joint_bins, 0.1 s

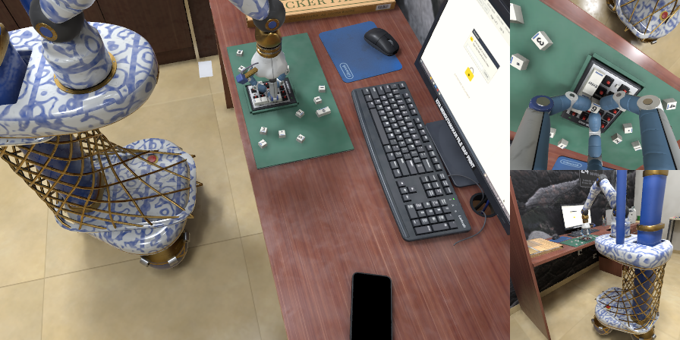R joints 16 42 16 102 -18 38 -89, 527 -38 787, -1 -1 -100, -15 99 0, 16, tips 0 -15 132, 14 8 133, -14 8 133. Torso joints 484. Base. Camera 484 -822 1672, -1 52 -85, 100 -5 -4

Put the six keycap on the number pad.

128 128 128 128 128 128 128 29 128 127 129 130 129 128 127 129 128 128 128 128 128
